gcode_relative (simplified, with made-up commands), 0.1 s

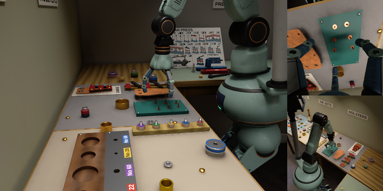R 323 142 75, 1 0 -100, 42 91 1, 117, tips 0 -67 147, 57 33 147, -57 33 147. Base. Camera 271 1074 379, 13 -93 -33, -99 -13 0

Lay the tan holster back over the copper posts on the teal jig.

G91 G1 X7.7 Y-11.0 Z0.0 A-0.1 B0.0 C1.1 S118.0
